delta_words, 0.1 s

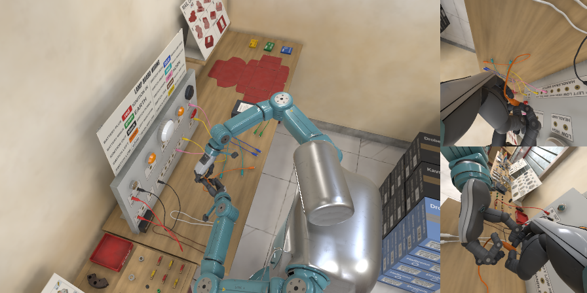R -62 1130 760, 0 100 -1, -76 -1 -65, 0, tips 16 35 106, 19 56 108, 6 45 63. L -54 1120 760, -65 -11 75, -48 -70 -52, 12, tips 18 -28 106, 18 -66 107, 7 -44 74. Base. Camera 1329, 0 77 64, 100 0 0

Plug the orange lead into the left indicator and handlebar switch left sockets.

R right 0 close 1t500506498i501494496m500500500 L right 0 close 4t500496500i500503500m500500500 B500500500
